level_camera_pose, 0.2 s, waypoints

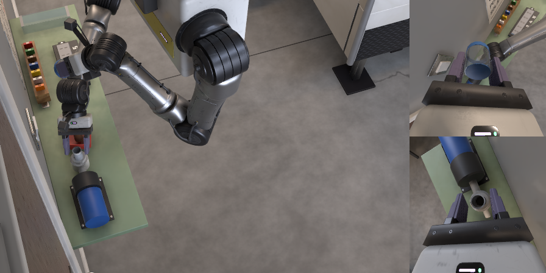R -342 1691 990, 3 72 -69, -100 0 -5, 46. L -322 1389 1064, -67 69 27, 66 37 65, 49. Base. Camera 1803, 2 85 52, 100 -2 0
R415923498503572431400500495046 L419847516433569527566537565049 B500500500

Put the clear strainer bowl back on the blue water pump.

R416917507503572431400500496046 L419847516433569527566537566041
